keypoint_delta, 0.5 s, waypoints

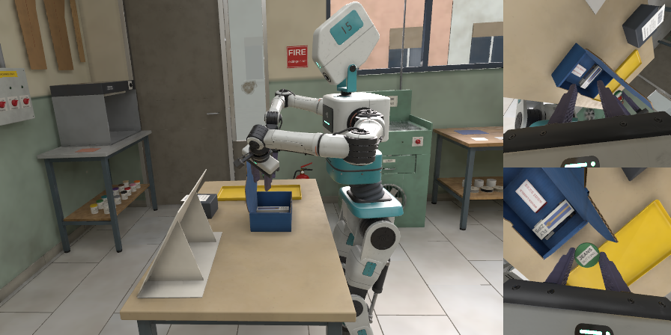R 53 482 1603, -11 99 -8, -57 0 82, 53. L 17 407 1244, 2 78 63, -69 -44 57, 45. Base. Camera 1427, -1 27 96, 100 5 0

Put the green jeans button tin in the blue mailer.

R509506349458499506521499519 L437489499501448533539397589
